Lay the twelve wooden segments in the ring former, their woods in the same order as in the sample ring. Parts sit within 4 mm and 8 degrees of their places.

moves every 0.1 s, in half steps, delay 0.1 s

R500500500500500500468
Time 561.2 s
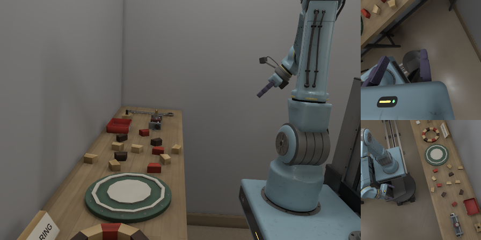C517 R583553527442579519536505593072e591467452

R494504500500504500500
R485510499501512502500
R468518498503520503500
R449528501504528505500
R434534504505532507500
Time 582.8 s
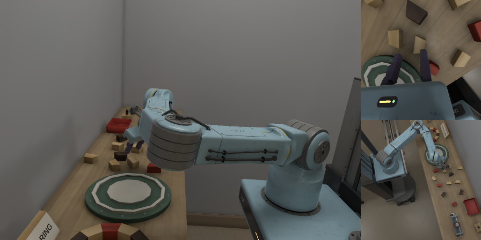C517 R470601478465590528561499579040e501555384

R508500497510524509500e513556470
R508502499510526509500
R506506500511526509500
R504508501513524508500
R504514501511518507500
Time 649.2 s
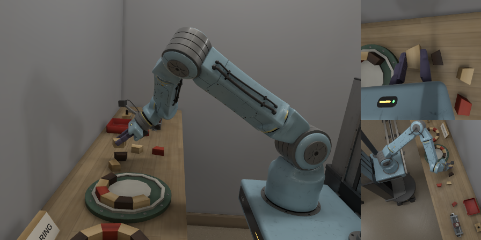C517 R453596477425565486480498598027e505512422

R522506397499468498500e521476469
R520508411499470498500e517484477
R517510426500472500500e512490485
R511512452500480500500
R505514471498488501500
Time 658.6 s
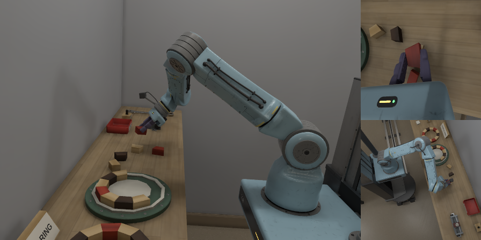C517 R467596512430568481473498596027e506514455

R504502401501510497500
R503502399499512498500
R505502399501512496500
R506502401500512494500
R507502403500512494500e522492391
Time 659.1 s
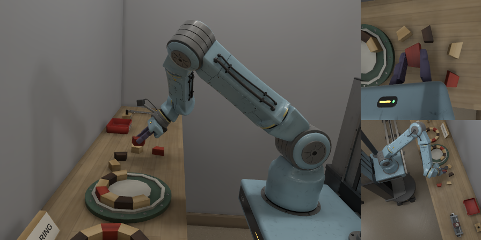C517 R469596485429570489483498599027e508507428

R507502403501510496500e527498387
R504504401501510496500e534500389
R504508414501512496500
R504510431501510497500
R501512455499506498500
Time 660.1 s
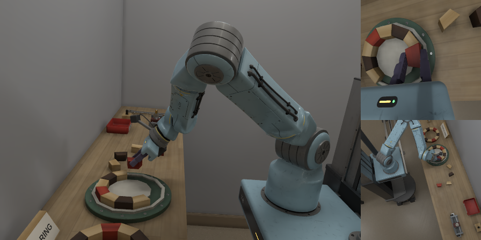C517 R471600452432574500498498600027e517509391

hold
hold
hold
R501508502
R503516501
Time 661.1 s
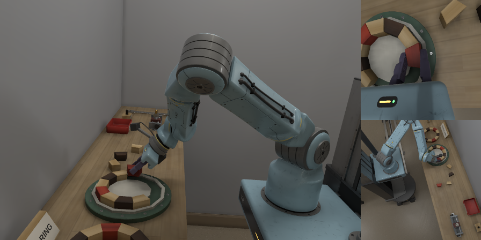C517 R471607452432574500498498600027e513515391

R497516499
R500512500
R500510500
hold
R500502500
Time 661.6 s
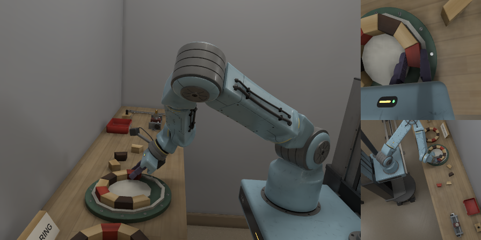C517 R471610452432574500498498600027e511519390

hold
hold
R500500500
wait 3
R500500500500500500510
R500500500500500500509
hold
hold
R500496500
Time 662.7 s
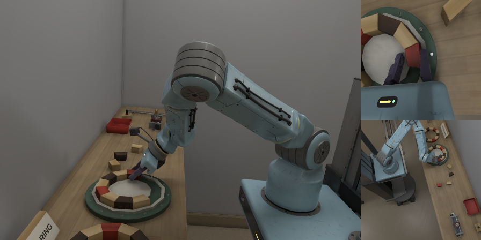C517 R471610452432574500498498600036e511519391

R499484503
R500470506
R500456513500502500500
R500454525501504502504
R498470549501506504500
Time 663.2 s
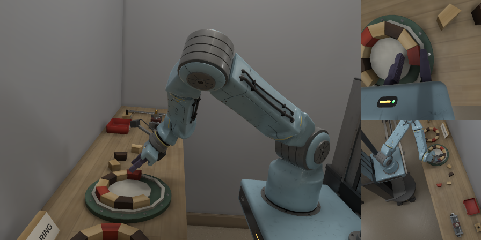C517 R471603454432573501499498600036e514513392

R497486571500506506500
R496494586500508506500
R498498592500508506500
R497500594500508506500e465518576
R499500596499508504500e470520572
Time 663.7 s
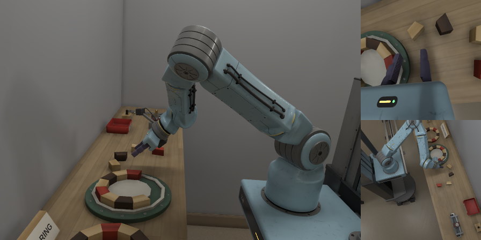C517 R470600475428570505506498600040e509511407

R500498593501508502500
R500500593499508498500
R499502596499510496500
R499506589501510496500
R500508572501508497500
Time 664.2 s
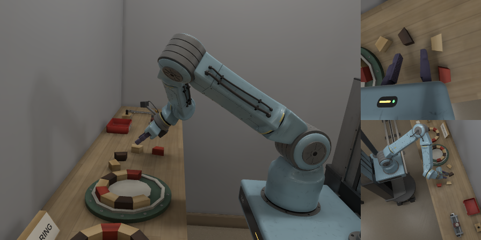C517 R469600501430570511514499599040e502516428

R501512557499506498500
R500516538499504498500
R500518517e487524511
R499514504e490518501
R499512503500502500500
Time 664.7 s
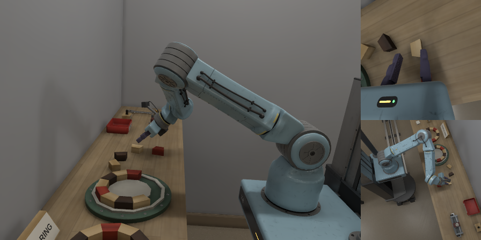C517 R469604512431571513518499598040e499522438

R501506502
R500504500
hold
hold
R494510500
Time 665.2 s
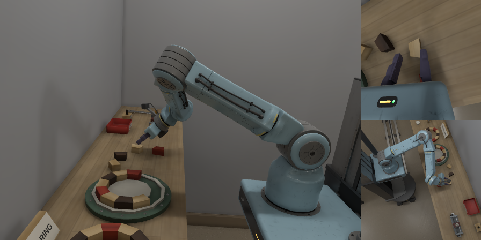C517 R469605513431571514519499598040e498523438

R490520501
R484526503500502500500
R482528504
R484526501
R489522499
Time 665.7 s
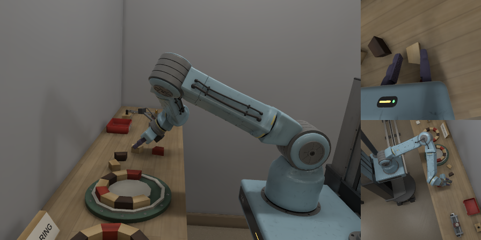C517 R466612513431571514519499598040e496528438

R494514500
R497508499
hold
R500500500
R500500500500500500478
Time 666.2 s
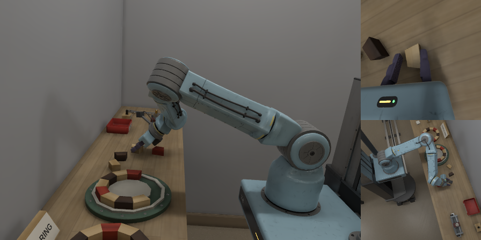C517 R465614513431571515519499598040e495531438

hold
hold
hold
hold
hold
R500488500
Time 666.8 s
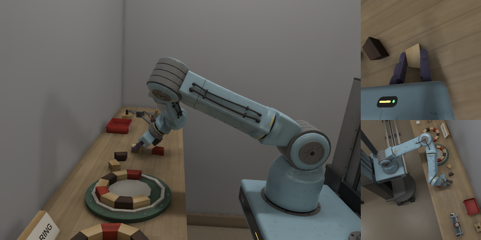C517 R465614513431571515519499598027e495531438

R502470499
R504446492500502500500
R505432479501504502500e521448463
R512432454501508502500e527446436
R518448430501510502500e528454416
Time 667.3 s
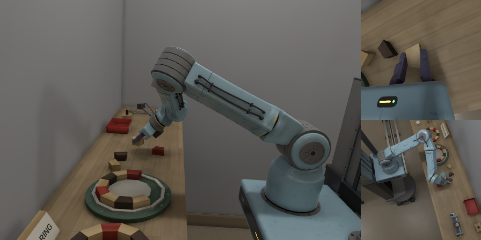C517 R465603511431571516521499598027e498523434

R522470412501512502500e528466404
R524490405501512504500e528480397
R525498400501512504500e530490392
R526500402501512502500e536496390
R526500404500512500500e542498390
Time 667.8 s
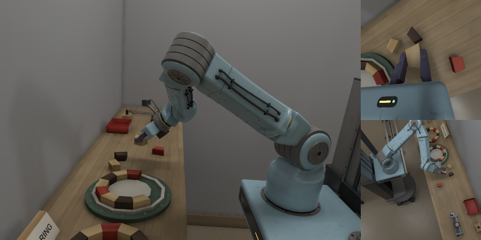C517 R472596487431569524531498595027e507514408

R527502402499514498500
R529504401499514496500
R528506404499512496500
R524508416499512496500
R518510430499512496500
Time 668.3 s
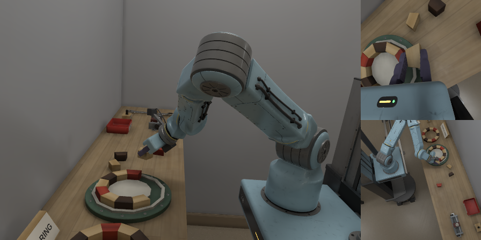C517 R479596461435570532543498591027e522514379

R510512456499508498500
R507512477
R503512490
R501510497
R498508501
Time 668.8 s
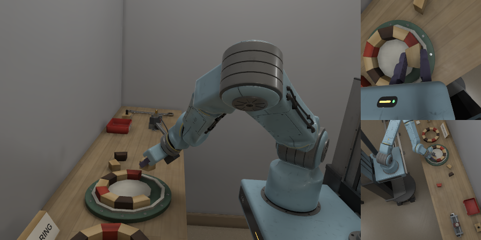C517 R482599450439571535548498588027e531516367

hold
hold
hold
R501508502
R501516502
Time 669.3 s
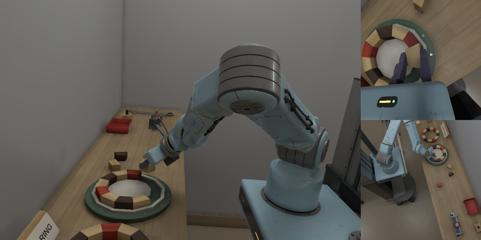C517 R482600450438571535548498588027e530517367

R500522500
R500524500
R498524501
R498524501
R497522499
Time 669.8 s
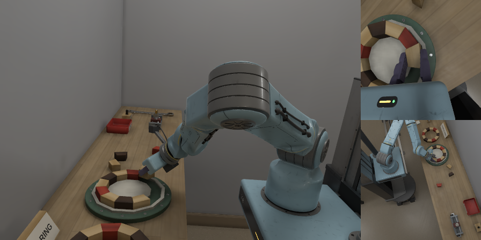C517 R482606451439571535548498588027e526524366

R497516499
R500512500
R500510500
hold
R501502502
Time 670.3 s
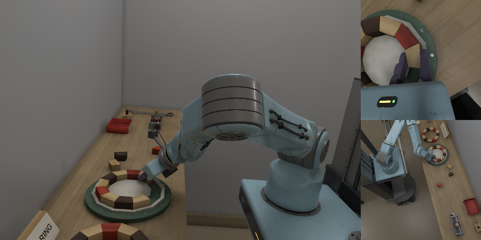C517 R482610450438571535548498588027e524529365

hold
hold
R500500500500500500500
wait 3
R500500500500500500510
R500500500500500500509
hold
hold
